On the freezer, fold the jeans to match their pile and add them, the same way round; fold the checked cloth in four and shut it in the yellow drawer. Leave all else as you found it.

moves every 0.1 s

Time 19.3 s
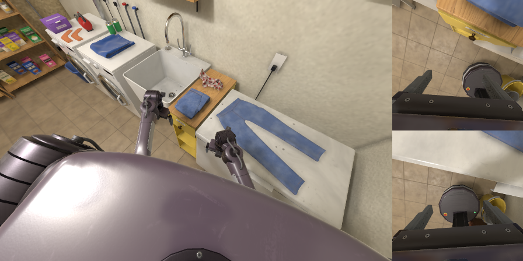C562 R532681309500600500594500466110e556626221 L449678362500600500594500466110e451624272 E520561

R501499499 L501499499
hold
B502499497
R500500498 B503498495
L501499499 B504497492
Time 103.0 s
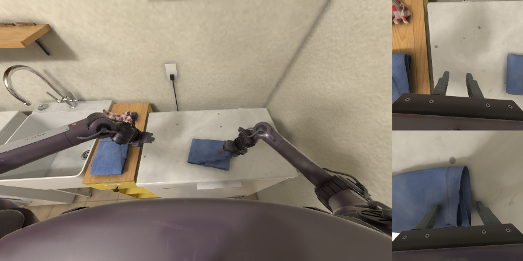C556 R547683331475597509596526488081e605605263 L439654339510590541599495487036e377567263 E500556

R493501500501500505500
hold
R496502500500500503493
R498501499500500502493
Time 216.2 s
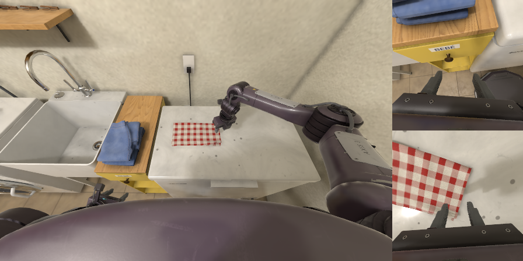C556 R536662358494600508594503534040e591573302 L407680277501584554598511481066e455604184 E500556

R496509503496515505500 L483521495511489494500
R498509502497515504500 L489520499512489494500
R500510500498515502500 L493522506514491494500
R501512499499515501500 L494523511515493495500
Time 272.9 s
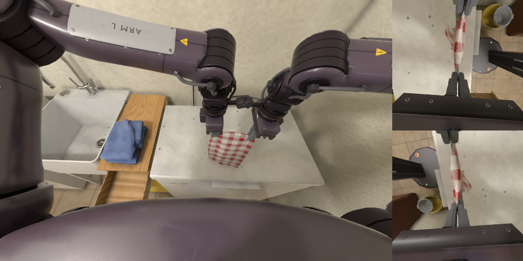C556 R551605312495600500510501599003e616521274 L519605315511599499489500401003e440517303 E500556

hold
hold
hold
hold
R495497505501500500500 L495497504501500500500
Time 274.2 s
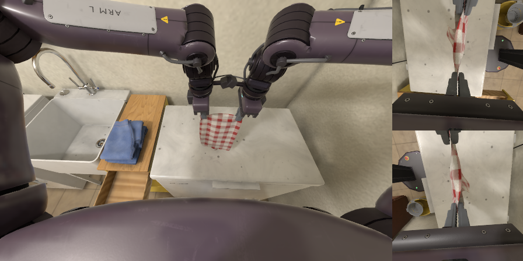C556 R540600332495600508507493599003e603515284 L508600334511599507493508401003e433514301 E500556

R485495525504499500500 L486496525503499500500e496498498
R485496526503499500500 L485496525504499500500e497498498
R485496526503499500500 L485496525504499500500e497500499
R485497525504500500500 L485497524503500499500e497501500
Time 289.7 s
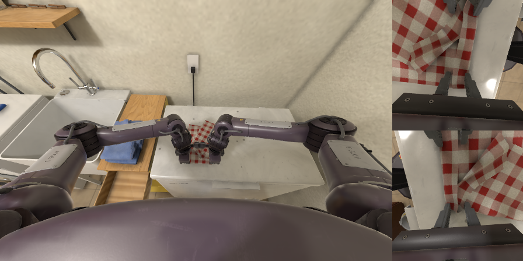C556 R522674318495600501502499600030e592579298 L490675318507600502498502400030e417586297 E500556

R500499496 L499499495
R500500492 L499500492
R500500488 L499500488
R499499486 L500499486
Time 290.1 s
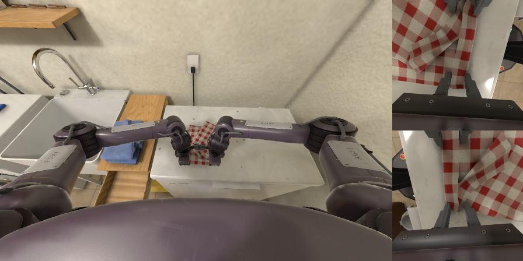C556 R522674315495600502502499600030e593580297 L490675316507600502498502400030e416587296 E500556

R499499485 L500499485
R500500484 L500500485
R500500484 L499500484
R500500484 L499499484
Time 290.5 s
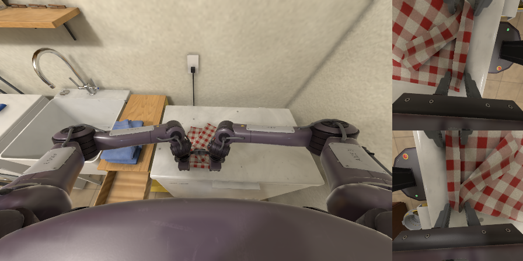C556 R522674309495600502502498600030e594581296 L490675309507600502498502400030e415588295 E500556

R500500484 L499500484
R500499485e501499500 L500500484
R500499486 L500499486
R499499487 L500498488
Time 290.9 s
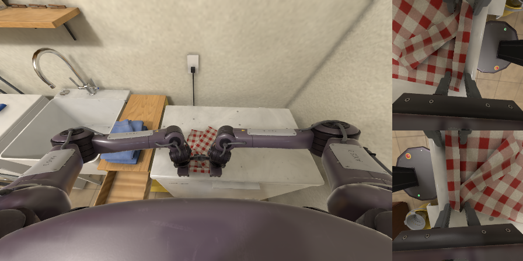C556 R522674303495600502502498600030e595581295 L490675303507600502498502400030e413589294 E500556

R500495488 L500494489e500493505
R500488491 L500489491e501485510
R500481496 L500481495e502477514
R500477500e500484507 L500475499e503471516
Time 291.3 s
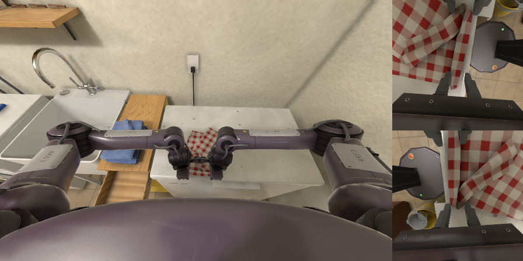C556 R522669299495600502502498600030e596580296 L490670300507600502498502400030e413583297 E500556

R499478503e498478510 L500476503e503471514
R499482504e497478510 L500482504e503476511
R500490502e498487506 L500490502
hold
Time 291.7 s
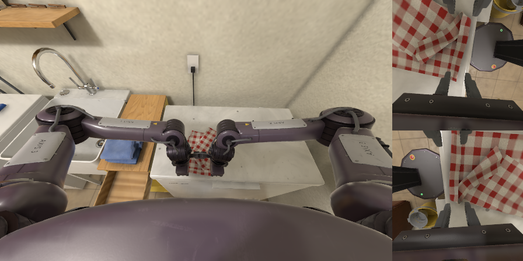C556 R522662301495600502502498600030e595572299 L490662301507600502498502400030e414573302 E500556

L500499499
hold
R500499500 L499499500500499500505
R502497506500502500500e500491502 L495498503500496500500e497492501
R504495514500504500500e500484504 L491496508500493499500e493485501
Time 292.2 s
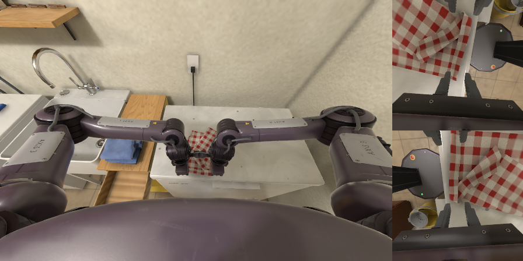C556 R522661302495600502503499600030e595570300 L489661302507600502501502400030e414572302 E500556

R505494522501506500500e502486503 L488493513499489499500e489486498
R506494527500507500500 L485492515498485499500
R505494529500507500500 L484492517499484498500
R505495530500507500500 L485493518499484498500
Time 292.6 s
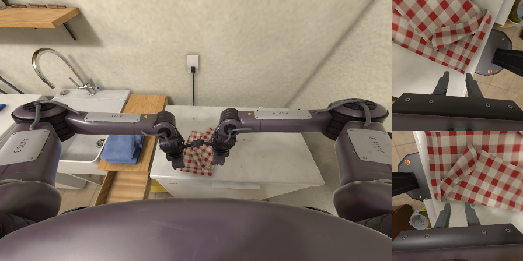C556 R525659313495600502513499599030e596566300 L483659309509600502521500402035e407568299 E500556

R503496530500507500500 L487495518499485499500
R502497531500508500500 L488496519499485499500
R501499530500508500500 L489496520499485499500
R500500530501509500500 L489497520498485499500
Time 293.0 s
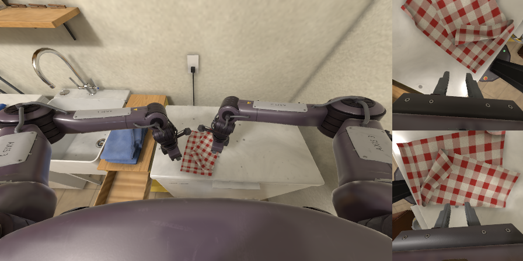C556 R526658327495600502524499597030e594565302 L478657317510599502543497410035e403567297 E500556

R499501530500509500500 L490497519499485498500
R498502530500508500500e484500508 L491498518499486498500
R497503530500508500500e483499508 L492498519499486499500
R498503531500509500500e481500508 L492498519499486499500
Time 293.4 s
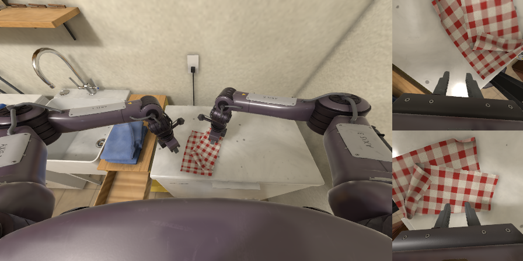C556 R525659341496600502537499593030e588565305 L474656326512599502562494422035e401566295 E500556

R498504530500509500500 L492498519499486499500
R498504529500509500500 L492499520499485499500
R499505526500509500500 L494499520499484499500
R499506524500507501500 L495499521499483499500
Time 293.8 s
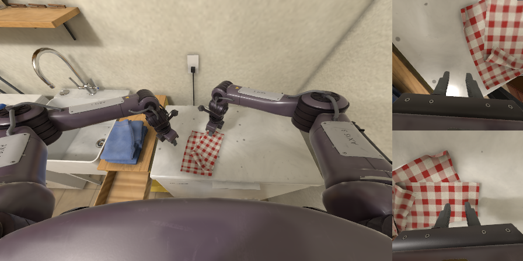C556 R524662354496600502550500587030e579566307 L470656335513599503578491439035e401567295 E500556

R499507523501505501500 L496500521499483499500
R499508522501504500500 L497500521499483499500e508500506
R500510519501503500500 L498501520499483499500e509501506
R500511515500503500500 L500501519500484499500e510502506
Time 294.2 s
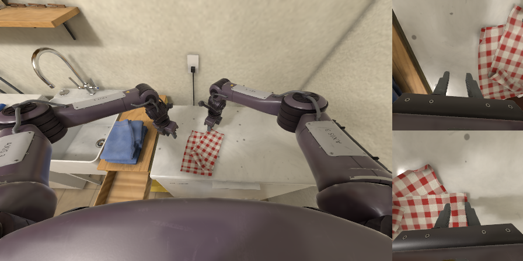C556 R523666364495600503555500584030e570569309 L468656345514599505592489461035e404567297 E500556

R501509509 L501502513500487500500
R500506503501502500500 L501501508500491500500
R501502500 L502500503
hold
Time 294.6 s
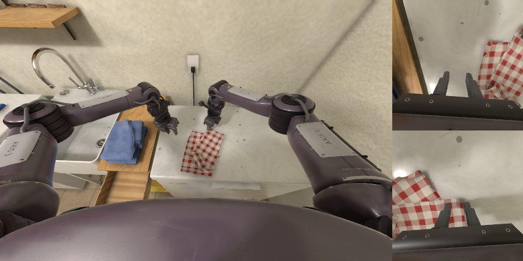C556 R523669367496600503558500582030e566571309 L469657350514599506596488475035e406568298 E500556

hold
L500499499500500500500
L500499499
hold
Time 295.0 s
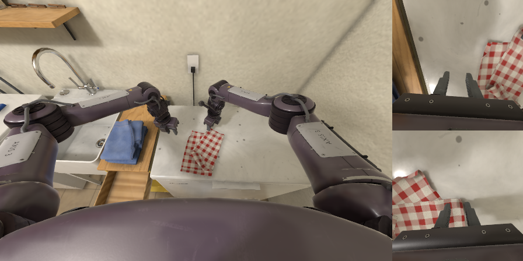C556 R523669367496600503558500582030e566571309 L469657350514599506596488475035e406568298 E500556

R501499498
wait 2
R502500497500498500500
R503502496500497500500
R503504496500496500500
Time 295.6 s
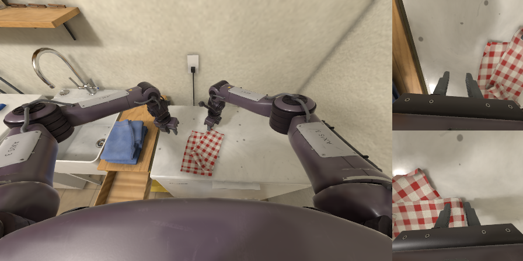C556 R524670367496600503556500583030e567571309 L469657350514599506596488475035e406568298 E500556

R502506496500495500500
R501509496
R501511497500499500500
R501509498
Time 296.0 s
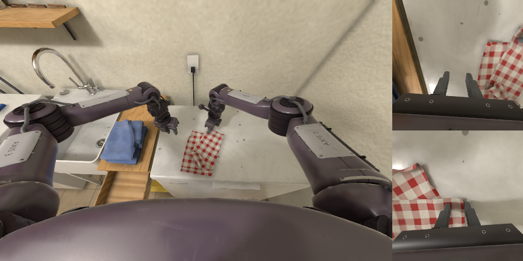C556 R524674366496600503552500586030e566573308 L469657350514599506596488475035e406568298 E500556

R501505498
R501502498
hold
hold
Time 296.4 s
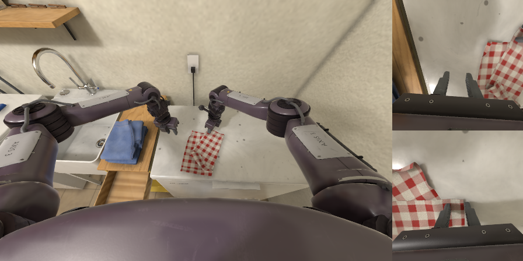C556 R524675366495600503552500586030e565573308 L469657350514599506596488475035e406568298 E500556

R501501498500500500497
hold
hold
hold
hold
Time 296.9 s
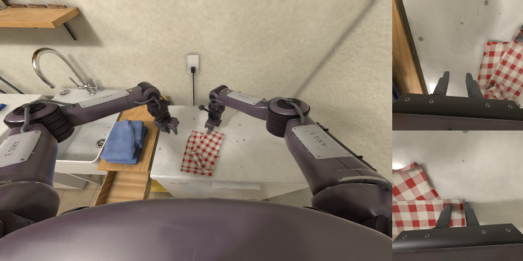C556 R524675366495600502552500586027e565573308 L469657350514599506596488475035e406568298 E500556

R501501498500500500497
hold
R501501498501500500497
hold
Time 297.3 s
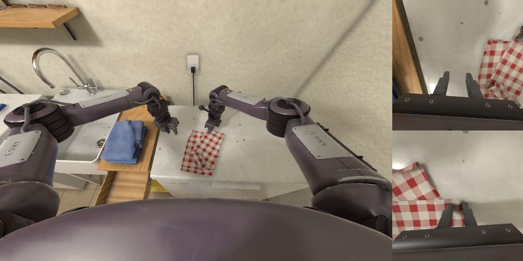C556 R524675366495600503552500586021e565573308 L469657350514599506596488475035e406568298 E500556

R501501498500500500497
hold
R501501498500500499497
hold
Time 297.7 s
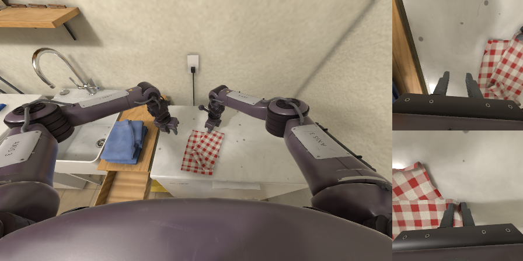C556 R524675366496600502551500586016e564573308 L469657350514599506596488475035e406568298 E500556

R501501498501500500497
hold
R501501498500500500497
hold
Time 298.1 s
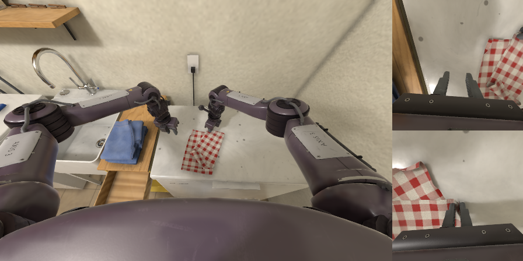C556 R524675366496600502551500586010e564573309 L469657350514599506596488475035e406568298 E500556

R501501498500500500497
hold
R501501498501500500497
hold
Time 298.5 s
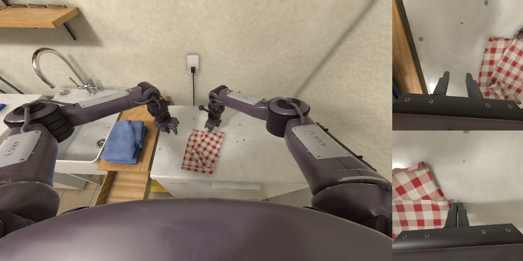C556 R524675366496600503551500586002e565573308 L469657350514599506596488475035e406568298 E500556

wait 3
R501501498500500500508
R501501497
hold
R500501497
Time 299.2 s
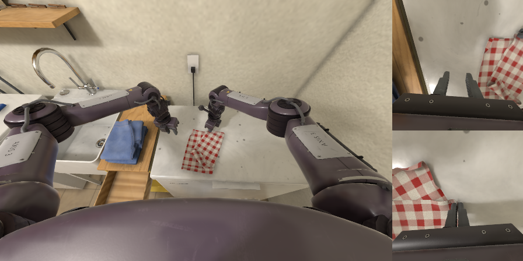C556 R524675366495600503551500586002e565573308 L469657350514599506596488475035e406568298 E500556

R500501496
hold
hold
R500501496
hold
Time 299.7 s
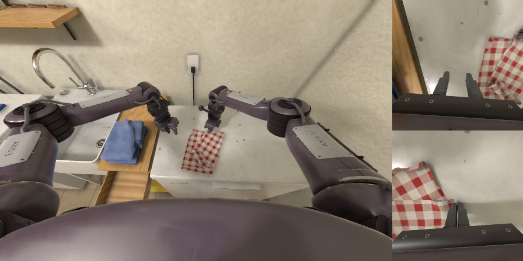C556 R524675366496600503551500586002e565573308 L469657350514599506596488475035e406568298 E500556

R500501496
hold
R500501496
hold
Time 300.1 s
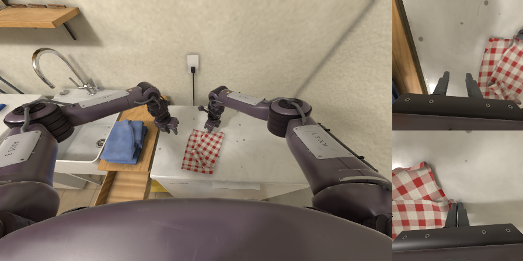C556 R524675365496600503551500586002e566573308 L469657350514599506596488475035e406568298 E500556

R500501496
hold
hold
R500501496
hold
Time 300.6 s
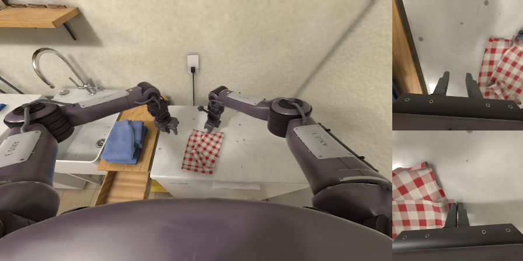C556 R523675365496600503551500586002e566573308 L469657350514599506596488475035e406568298 E500556

hold
hold
R501494497499498500504 L502499500499500500500
R502486496498494501500 L503499502498500499500
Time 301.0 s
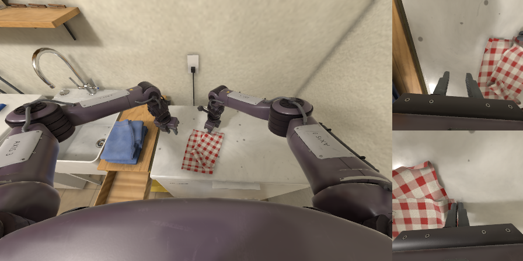C556 R523673364495600502549501587002e566573308 L469657350514599505596488475035e407568298 E500556

R503481497499490501500 L505499503498500500500
R505480497500487500500 L508500504
R508481497501485499500 L511501506499500501500
R510482497502483500500e511484502 L514502507499500502500
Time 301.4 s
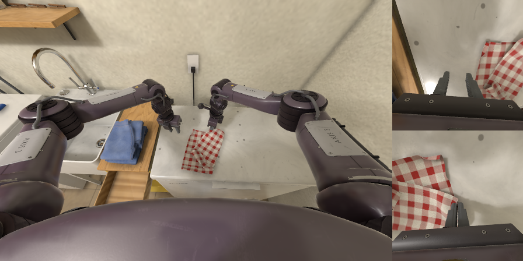C556 R526665364495600501530500595002e571568309 L473657353513599503596488475035e411568301 E500556

R512482497502482500500 L517503508
R515481497502482499500 L519504508500500502500
R515482497502483499500 L520505508
R515484496502483500500 L519505507501500502500
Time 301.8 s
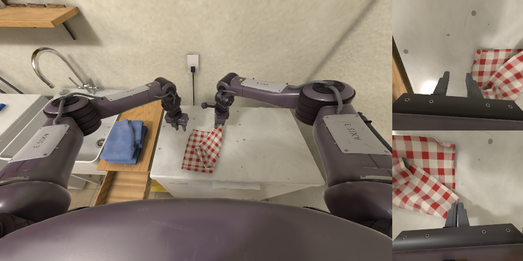C556 R532657363495600503503497600002e579560308 L481659357511599503596490475035e421569305 E500556

R514487496502482500500 L517504505
R512490497502482499500 L515504503500499502500
R511492497501482499500 L513504502
R511492497501482499500 L512504502500500501500
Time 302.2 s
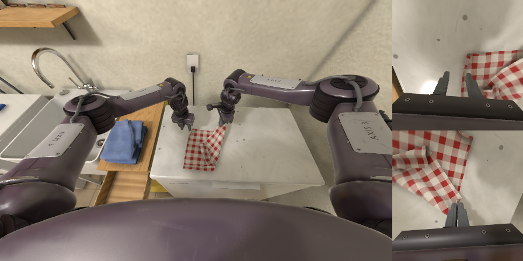C556 R537653362495600504476495597002e584555307 L487661359508600503597493476035e431570308 E500556

R511492496502483499500 L511504502500500501500
R511492495502483499500 L512504501500500502500
R512493495502483499500 L512505501
R512495496502483499500 L512505501501500501500
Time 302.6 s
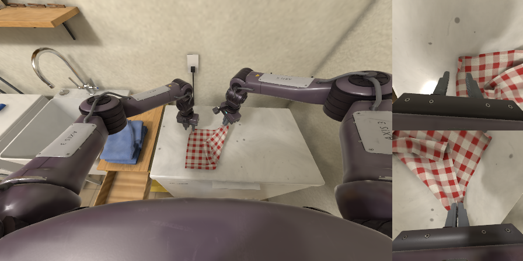C556 R542650361495600506451492587002e590552305 L493664361506600502597495476035e439571309 E500556

R512495496502483499500 L511505501501500501500
R512495495501483499500e506492497 L510505501500500501500
R510496496501486499500e504491498 L508504500500500501500
R506498497501491499500 L506502499
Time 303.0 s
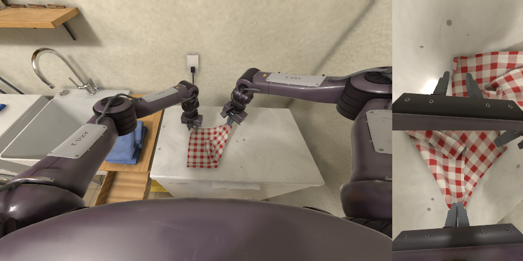C556 R547649360495600507432491573002e593548302 L497667362504600503597497476035e446572309 E500556

R502499497501495499500
hold
R499499499500500500500
L499499498
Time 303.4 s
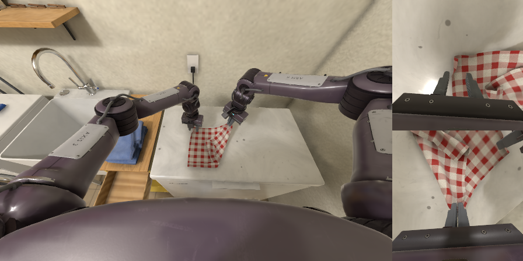C556 R548649359495600507430491571002e594548302 L498667362504600503597496476035e447573308 E500556

hold
hold
L499499497
R498499499 L498499497
hold
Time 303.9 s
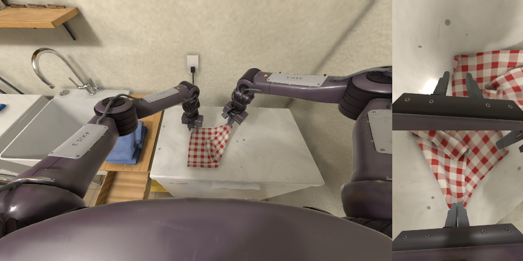C556 R547649360495600507431491571002e594548302 L498667361504600503597497476035e447573308 E500556

hold
hold
L499500501500499501493
L500501505500498501500
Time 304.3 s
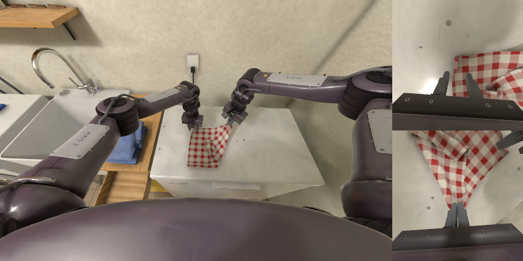C556 R547649360495600507431491571002e594548302 L498667362503600503597497477035e448573308 E500556

L501502509500497501500
L500504511500497501500
L500507510500497501500
L500509507501497500500
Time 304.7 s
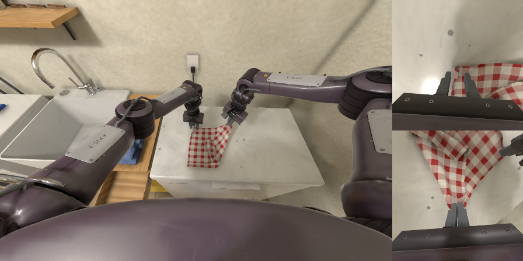C556 R547649359495600507431491571002e594548302 L499670367502600502598498481028e460573307 E500556

L500510503501498500500
L499510500501499500500
L499508498
Re497502502 L496505498e504504497
